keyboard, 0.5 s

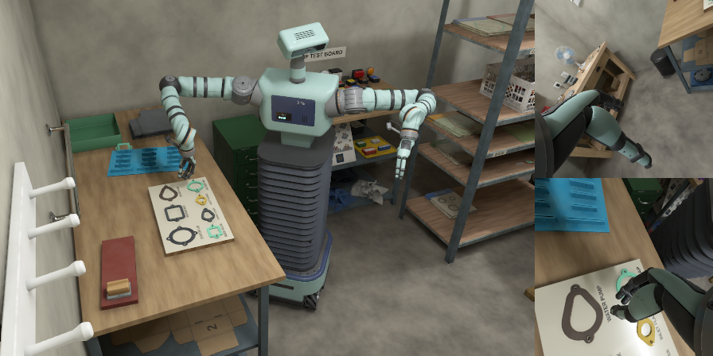R -341 1036 1606, -43 85 -31, 54 52 67, 12, tips 13 27 105, 18 51 106, 4 51 105. L 497 902 1454, 0 100 0, 28 0 96, 81, tips 13 10 103, 18 -89 104, 3 -89 105. Base. Camera 1126, 1 54 84, 100 -1 0

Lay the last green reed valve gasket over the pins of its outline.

R> a101 r3 w100 i11 q15 l5
